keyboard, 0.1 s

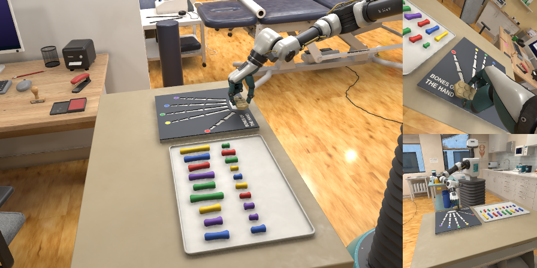R 105 599 1191, 1 100 -9, -99 0 -16, 22, tips 15 21 124, 16 71 126, 6 45 63, -11 42 56, -22 42 51. Base. Camera 1458, -3 52 85, 100 6 0

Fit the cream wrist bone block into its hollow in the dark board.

> a2 f4 w13 x15
